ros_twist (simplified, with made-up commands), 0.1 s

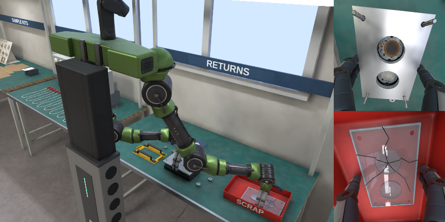R 458 -611 802, -1 0 -100, -100 -6 1, 126, tips 0 -74 146, 12 74 146, -12 74 146. L 394 -129 843, -1 0 -100, 100 1 -1, 121, tips 0 69 146, 12 -69 147, -12 -69 147. Base. Camera -677 -916 1862, 68 58 -45, 65 -76 0

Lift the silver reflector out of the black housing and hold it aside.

right_twist: {linear: {x: -0.001, y: -0.002, z: 0.066}, angular: {x: 0.00, y: 0.00, z: 0.00}}
right_gripper: {position: 0.126}
right_thumb: {thumb_x: 0.000, thumb_y: -0.002, thumb_z: -0.012}
right_index: {index_x: 0.000, index_y: 0.000, index_z: 0.000}
right_middle: {middle_x: 0.000, middle_y: 0.000, middle_z: 0.000}
left_twist: {linear: {x: -0.006, y: -0.001, z: 0.048}, angular: {x: 0.00, y: 0.00, z: 0.00}}
left_gripper: {position: 0.106}
left_thumb: {thumb_x: 0.000, thumb_y: 0.000, thumb_z: 0.000}
left_index: {index_x: 0.000, index_y: 0.000, index_z: 0.000}
left_middle: {middle_x: 0.000, middle_y: 0.000, middle_z: 0.000}
cmd_vel: {linear: {x: 0.000, y: 0.000}, angular: {z: 0.00}}
